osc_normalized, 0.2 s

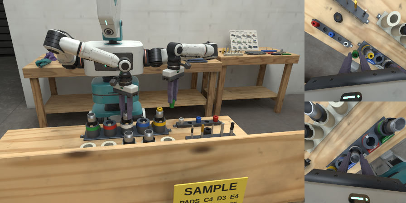R 333 51 107, 0 0 -100, -75 -67 0, 37. L 303 292 168, 0 0 -100, 68 -73 0, 28. Base. Camera 1347 31 611, -91 14 -39, 14 99 1

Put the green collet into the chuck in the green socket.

[0.000, 0.000, 0.000, 0.000, 0.000, 0.000, 0.10, 0.000, 0.000, 0.000, 0.000, 0.000, 0.000, 1.00, 0.000, 0.000, 0.000]
